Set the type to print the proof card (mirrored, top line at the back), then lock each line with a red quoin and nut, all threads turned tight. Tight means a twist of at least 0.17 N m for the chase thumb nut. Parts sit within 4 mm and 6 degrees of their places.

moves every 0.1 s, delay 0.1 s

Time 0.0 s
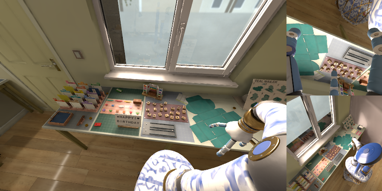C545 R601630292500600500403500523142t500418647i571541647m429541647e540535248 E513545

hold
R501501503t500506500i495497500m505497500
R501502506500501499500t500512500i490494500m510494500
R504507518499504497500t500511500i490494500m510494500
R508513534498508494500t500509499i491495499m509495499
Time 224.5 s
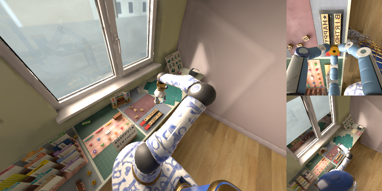C544 R533660389500600500526500403019t500482646i515509646m486508645e555568316 E454544

B501523500
B501519500
B501516500
B501512500
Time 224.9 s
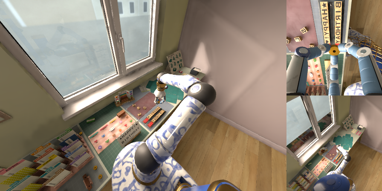C544 R533660389500600500526500403018t500482646i515509646m486508645e555568316 E454544

B500509500
B500505500
B501504500
B505510500
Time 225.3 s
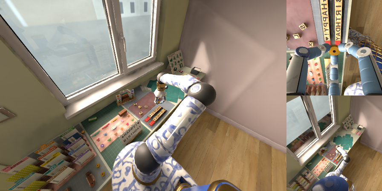C544 R533660389500600500526500403018t500482646i515509646m486508645e555568316 E454544

Rt501511495 B512523500
Rt501511495 B518535501
Rt501511495 B521540501
Rt501511495 B519536500
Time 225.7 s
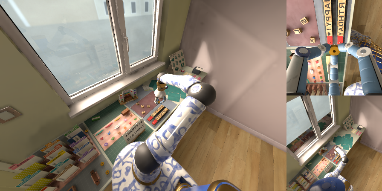C544 R533660389500600500526500403018t500482646i515509646m486508645e555568316 E454544

Rt501511495 B513525500
Rt501511495
Rt501510495
Rt501510495
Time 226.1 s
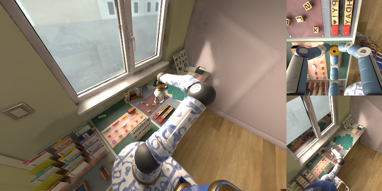C544 R533659389500600500526500403018t500482646i515509646m486508645e556568316 E454544

Rt501511495
Rt501511495
Rt501511495
Rt501511495
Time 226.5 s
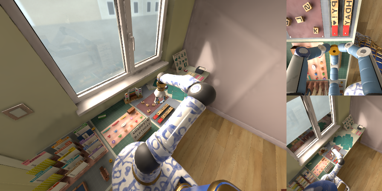C544 R533660389500600500526500403019t500482646i515509646m486508645e555568316 E454544

Rt501511495
Rt501511495
Rt501511495m511495495
R500501500t501511495i484490491
R499508498t501511495
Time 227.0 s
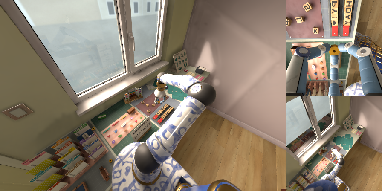C544 R533660389500600500526500403019t500482646i515509646m486508646e555568316 E454544

R497519496t501511495i484490490
R494540493500499500500t501511495m512495494
R491559490t501511495i484489490
R492569490t501511495i485490491e507528520
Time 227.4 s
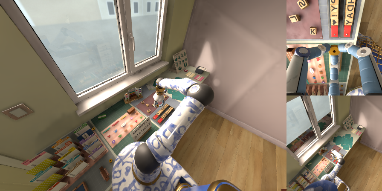C544 R531673387500600500526500404019t500482646i515509645m485508646e556571318 E454544

R493569492501499500500t501511495e506533522
R496558495t501511495
R498542498t501511495
R500525499t501511495
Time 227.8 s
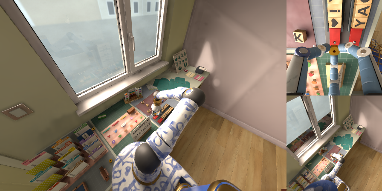C544 R528700383500600500527500404019t500482646i515509645m486508646e558584327 E454544

R500512500t501511495
R500504500t501511495
R500500500500500500500t501511495
Rt501511495
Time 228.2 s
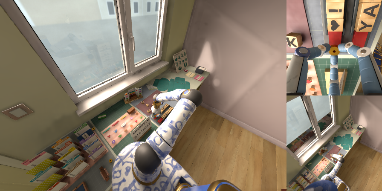C544 R528705383500600500527500404019t500482646i515509645m486508646e558588330 E454544

Rt501510495
Rt501510495
Rt501511495
R500500500t501511495
R500501499t501510495
R500502498t501510495
R500503498t501510495
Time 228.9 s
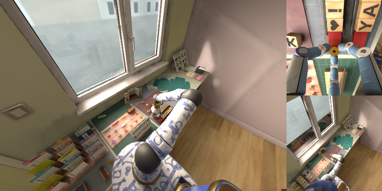C544 R528705383500600500527500404019t500482645i515509645m486508646e558588330 E454544

R500504498t501510495
R499505499t501510495
R500504500t501510495
R500499500t501510495
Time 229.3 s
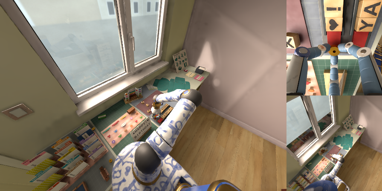C544 R528707383500600500527500404018t500482645i515509645m486508645e558588331 E454544

Rt501510496i486490492
Rt501510495i485490491
R500500500t501510495
Rt501511495
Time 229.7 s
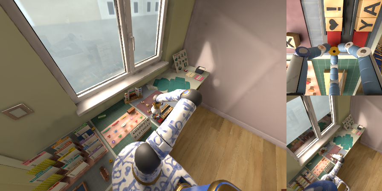C544 R528706383500600500527500404019t500482645i515509645m486508645e558588331 E454544

Rt501511495
Rt501510495
Rt501510495
R499499500t501510495
R499498500t501510495
Rt501511496
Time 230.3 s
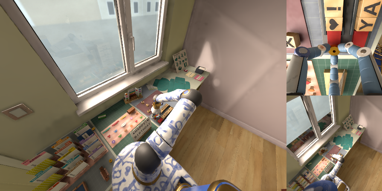C544 R528706383500600500527500404019t500482645i515509645m486508645e558588331 E454544

Rt501511496
Rt501511495
Rt501511495
Rt501511495
Rt501511495
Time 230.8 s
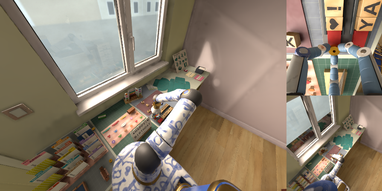C544 R528706383500600500527500404019t500482646i515509645m486508645e557588330 E454544

R499501500t501511495
R499502500t501511495
R500503500t501511495
R500503500t501511495
R500503500t501511495
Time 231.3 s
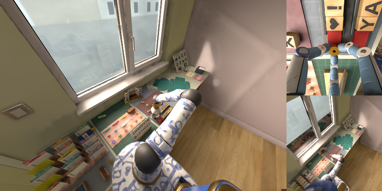C544 R528707383500600500527500404019t500482646i515509645m486508645e557588331 E454544

Rt501510495
Rt501510495i486490492
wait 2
R500500500500507500500t501511495i483488489m513494493
R501500500500516500500t501511495i482488489m514494493
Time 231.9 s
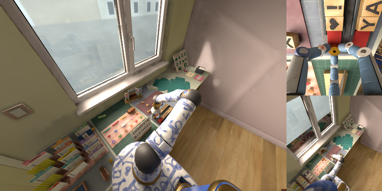C544 R528707382500600500526500403019t500483645i515509646m486509646e557589331 E454544

R501500500500527500500t501511495i483489490
R501500500500538500500t501511495
R500500500500547500500t501511494e491493504
R500501500500553500500t501511494
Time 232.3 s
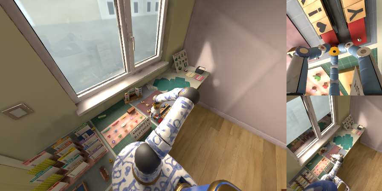C544 R528707382500600500480500402018t500483646i515509646m486509645e555586332 E454544

R501500500500556500500t501511494m513494493
R501500500500557500500t501511495
R500500499500556500500t501511495i482489489e485490505
R500500499500556500500t501511495i483489490
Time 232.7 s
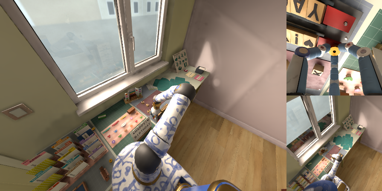C544 R528707383500600500414500449018t500483645i515509645m486509645e549582335 E454544

R500500499500557500500t501511495
R500501499500557500500t501511495
R500501499500556500500t501511495
R499500498500556500500t501511495e483493506
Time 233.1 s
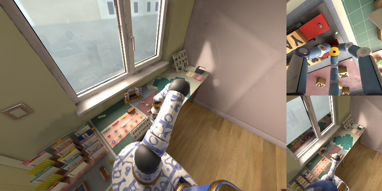C544 R528707383500600500405500531018t500482645i515509645m486508645e541578337 E454544

R499500498500556500500t501511495i484490490
R499501498500556500500t501511495i482489489
R498501499500556500500t501511495i483489490
R498501499500556501500t501511495i485490491
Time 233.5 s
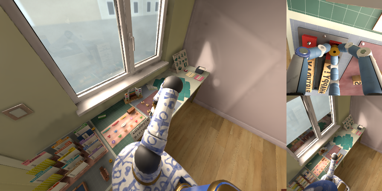C544 R528708382501600500460500592019t500483645i514509645m485509646e533575340 E454544

R498501499500556501500t501511495i484489490
R498501499499557501500t501511495
R497501499499557500500t501511495i485489491
R497501499500556500500t501511495
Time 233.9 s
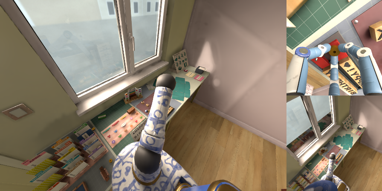C544 R529708382500600500543500590018t500483645i514509645m485509645e525574342 E454544

R497501499500556500500t501511495
R497501499500556501500t501510495m515493493e485501504
R497501500500556501500t501510495
R497501500499556500500t501510496
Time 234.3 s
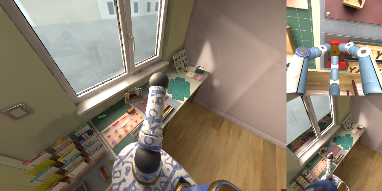C544 R528708382500600500596500528018t500484645i515510646m486510645e517573344 E454544

R497501500499556500500t501510495
R497501500500555500500t501510495
R498501500500550500500t501510495
R498501500500543501500t501510495e489503503
